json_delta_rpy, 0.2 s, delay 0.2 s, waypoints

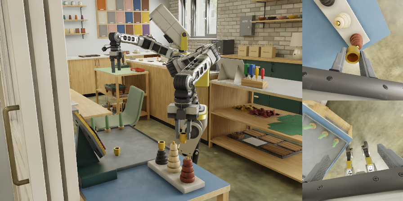R 465 -23 1183, 0 0 -100, 0 -100 0, 110. L -30 717 1024, 0 0 -100, -99 11 0, 30. Base. Camera -126 1788 1417, 19 -95 -23, -98 -19 -3

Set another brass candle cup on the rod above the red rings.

{"right": {"position": {"x": 0.0, "y": 0.1, "z": 0.0}}, "left": {"position": {"x": -16.4, "y": 16.1, "z": -31.0}, "rotation": {"roll": 0.2, "pitch": 0.4, "yaw": 6.0}, "grip": 0.21}}
